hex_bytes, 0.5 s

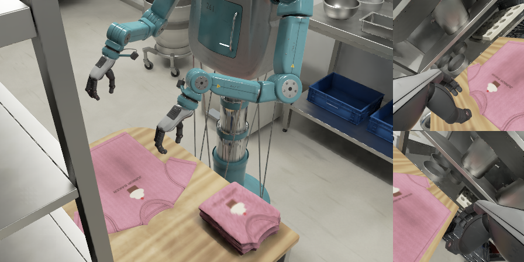R -339 814 1248, 0 100 0, -74 0 -67, 45, tips 15 17 124, 21 77 125, 4 77 125. L -80 815 961, 0 100 0, 74 0 67, 45, tips 15 -17 124, 21 -77 126, 4 -77 125. Base. Camera 1848, 0 62 78, 100 0 0

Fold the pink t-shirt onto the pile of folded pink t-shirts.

801801A3A800800800872800800800800800800800800800800800A3280080080086A800800800800800800800800800800800800
